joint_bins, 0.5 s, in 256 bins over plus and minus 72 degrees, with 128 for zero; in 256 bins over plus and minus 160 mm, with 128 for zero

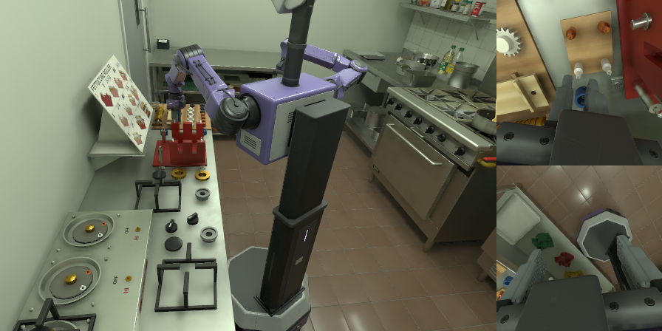R joints 155 84 42 124 60 125 -126, 385 -350 248, 0 0 -100, -87 -50 0, 94. L joints 118 -2 15 65 3 -64 -112, 616 146 83, 0 0 -100, -54 84 0, 19. Torso joints 795. Base. Camera -645 827 771, 60 -58 -55, -65 -76 9

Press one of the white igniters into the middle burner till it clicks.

128 128 128 128 128 128 128 255 124 127 128 126 127 130 128 53 128 128 128 128
